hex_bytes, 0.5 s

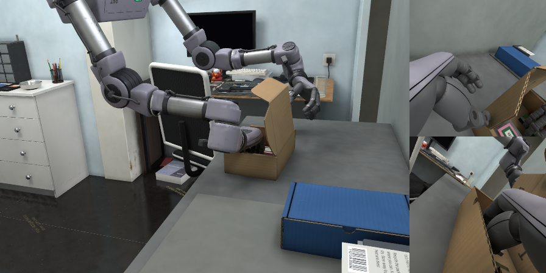R 112 437 1016, 24 87 42, 43 -49 76, 0, tips 15 43 124, 21 55 127, 5 50 125, -11 51 122, -29 52 109. L 279 328 1107, -52 58 -62, -77 0 64, 40, tips 14 -21 124, 23 -77 125, 5 -77 125, -13 -77 122, -35 -78 109. Base. Camera 1297, -2 34 94, 100 5 0

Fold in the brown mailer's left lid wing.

800800800800800800FFF80080080080080080080080080080080080080080080097472DA1780080080086B80F8048028018157FA8008177F7804823800807812800800800800
